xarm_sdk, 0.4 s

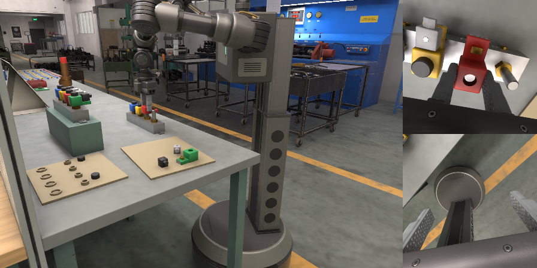R 334 -194 1163, 0 0 -100, 0 -100 0, 110. L 479 56 943, 0 0 -100, -54 84 0, 35. Base. Camera 394 1306 1253, -12 -94 -33, -99 13 0
right.set_servo_cartesian([334.4, -194.0, 1162.8, -179.8, -0.1, 0.0])
right.set_gripper_position(850)
left.set_servo_cartesian([479.5, 55.6, 942.5, 179.7, 0.0, -147.6])
left.set_gripper_position(272)
base.move(0.0, 0.0, 0.0)

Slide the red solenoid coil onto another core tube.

right.set_servo_cartesian([334.4, -193.8, 1162.8, -179.9, -0.1, 0.0])
left.set_servo_cartesian([479.1, 55.7, 928.5, 179.8, 0.1, -147.7])
left.set_gripper_position(198)
base.move(-0.2, 0.0, 0.0)
